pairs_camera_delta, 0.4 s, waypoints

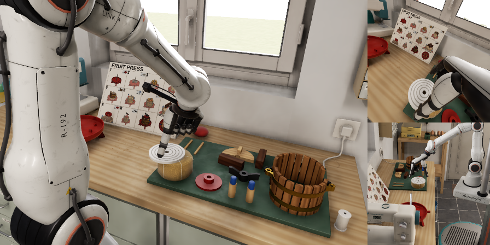R -54 58 927, -32 82 47, 21 -42 88, 92, tips 21 -12 176, 21 140 179, 9 62 105, -14 57 94, -30 55 84. Base. Camera 582, 3 -91 -42

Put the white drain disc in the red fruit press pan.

position x=+2 y=+31 z=+10 rotation rx=-0.5 ry=+0.1 rz=-0.3 grip=+1 thumb thumb_x=+0 thumb_y=+0 thumb_z=+0 index index_x=+0 index_y=+5 index_z=-1 middle middle_x=-1 middle_y=+0 middle_z=-1 ring ring_x=+0 ring_y=+0 ring_z=-1 little little_x=+0 little_y=+0 little_z=+0 | base forward=+0 left=+0 turn_left=+0.0
